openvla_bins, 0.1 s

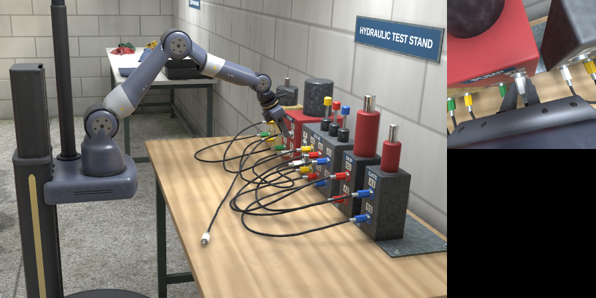R 233 -60 2017, 46 80 38, 24 30 -92, 20. Base. Camera 694, 2 -95 -30

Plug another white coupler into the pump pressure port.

128 128 128 128 128 128 0 128 128 128
